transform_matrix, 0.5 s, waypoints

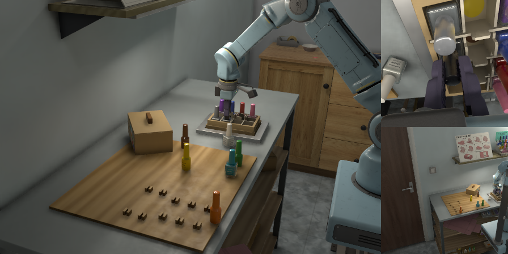R 575 -195 79, -1 0 -100, 5 -100 0, 16. Base. Camera 186 1133 634, 34 -85 -41, -93 -37 2
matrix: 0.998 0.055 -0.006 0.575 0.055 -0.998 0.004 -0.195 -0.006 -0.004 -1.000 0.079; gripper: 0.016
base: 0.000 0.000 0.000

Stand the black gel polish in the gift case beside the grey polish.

matrix: 0.998 0.055 -0.006 0.574 0.055 -0.998 0.003 -0.195 -0.006 -0.004 -1.000 0.079; gripper: 0.031
